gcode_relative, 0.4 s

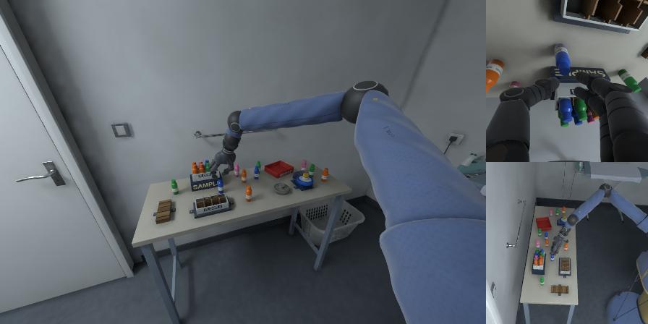R 947 -173 128, 40 20 -90, -10 98 17, 27, tips 0 -25 177, 15 24 178, -15 24 178. Base. Head -19 26. Camera 144 -36 598, 85 -29 -44, -33 -94 0

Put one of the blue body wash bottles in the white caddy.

G91 G1 X0.4 Y-1.7 Z-12.9 A0.5 B-0.1 C-0.4 S26.6
